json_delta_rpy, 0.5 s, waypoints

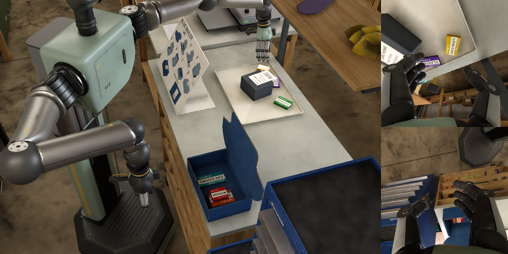R 398 -293 181, 0 1 -100, -58 82 1, 37, tips 0 -28 145, 23 26 146, 0 26 147, -23 27 147. L 504 748 118, 23 -10 -97, -1 99 -11, 80, tips 0 49 145, 23 -47 146, 0 -48 147, -23 -48 147. Base. Camera 831 -856 1225, -30 63 -72, 91 42 -1

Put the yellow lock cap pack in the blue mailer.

{"right": {"position": {"x": -0.5, "y": -0.1, "z": 0.2}, "thumb": {"thumb_x": 0.0, "thumb_y": -0.2, "thumb_z": -0.1}, "index": {"index_x": 0.0, "index_y": 0.2, "index_z": 0.0}, "middle": {"middle_x": 0.0, "middle_y": 0.2, "middle_z": 0.1}, "ring": {"ring_x": 0.0, "ring_y": 0.4, "ring_z": 0.4}}, "left": {"position": {"x": -3.3, "y": 14.3, "z": -12.6}, "rotation": {"roll": 0.2, "pitch": -0.3, "yaw": -1.0}, "index": {"index_x": 0.0, "index_y": -0.8, "index_z": 0.2}, "middle": {"middle_x": 0.0, "middle_y": -0.3, "middle_z": -0.2}, "ring": {"ring_x": 0.0, "ring_y": -0.4, "ring_z": -0.2}}, "base": {"forward": 0.1, "left": 0.0, "turn_left": 0.0}}
